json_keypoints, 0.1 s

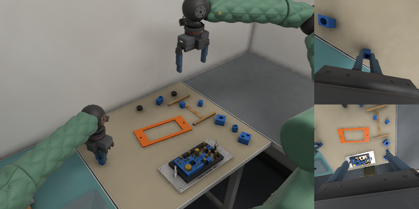R 632 -106 1143, 0 0 -100, 0 -100 0, 110. L 694 286 836, 1 0 -100, -91 -42 -1, 20. Camera -22 534 1653, 64 -47 -61, -60 -80 -1
{"right": {"points": [632.8, -106.3, 1262.8, 632.5, -41.5, 1142.7, 632.5, -171.5, 1143.0]}, "left": {"points": [693.1, 286.3, 955.9, 675.9, 278.0, 835.8, 711.9, 294.7, 836.0]}}

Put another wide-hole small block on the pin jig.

{"right": {"points": [632.7, -106.4, 1262.8, 632.5, -41.5, 1142.7, 632.5, -171.5, 1142.8]}, "left": {"points": [692.5, 284.4, 960.1, 684.2, 280.3, 840.0, 702.3, 288.7, 840.2]}}
